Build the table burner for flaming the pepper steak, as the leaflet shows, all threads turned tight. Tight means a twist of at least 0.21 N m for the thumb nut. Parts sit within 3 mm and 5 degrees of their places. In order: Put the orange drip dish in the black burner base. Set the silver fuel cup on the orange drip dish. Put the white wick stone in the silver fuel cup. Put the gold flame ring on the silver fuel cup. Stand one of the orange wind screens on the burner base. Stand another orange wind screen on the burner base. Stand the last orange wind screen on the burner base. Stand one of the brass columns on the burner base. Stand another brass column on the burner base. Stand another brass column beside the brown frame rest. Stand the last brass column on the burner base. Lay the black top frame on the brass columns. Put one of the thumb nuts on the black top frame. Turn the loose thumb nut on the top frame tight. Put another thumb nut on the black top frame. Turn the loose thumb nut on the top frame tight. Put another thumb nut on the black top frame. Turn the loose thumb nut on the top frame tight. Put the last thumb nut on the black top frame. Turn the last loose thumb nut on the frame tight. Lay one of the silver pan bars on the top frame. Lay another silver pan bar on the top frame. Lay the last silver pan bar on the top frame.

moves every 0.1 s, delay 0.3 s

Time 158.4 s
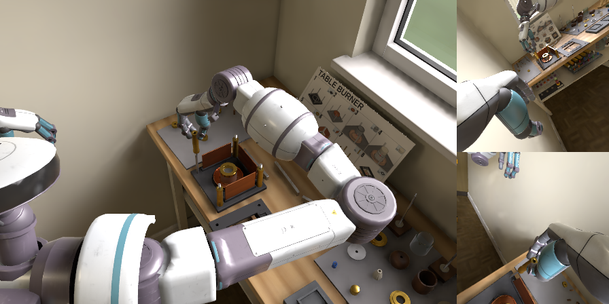C549 R475723466501600501413500549009t521543653i534572654m508573654e570685371 L364712439500600500412500452058t521481653i530403654m506403655e266734392

R500504499t500508498
R500503499t500509498
Rt500511497i499495498m500494498
hold
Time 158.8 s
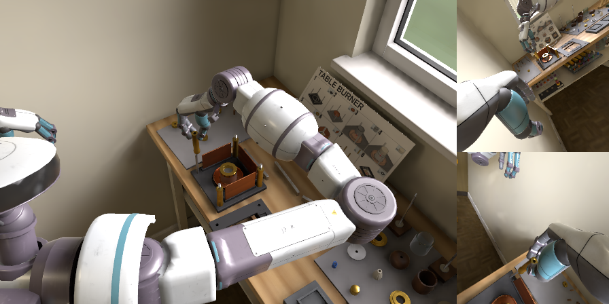C549 R475724466501600501413500549009t521543653i534572654m508573654e570685371 L364712439500600500412500452058t521481653i530403654m506403655e266734392

hold
R501500500t500510497m500495498
R501497500
hold
hold
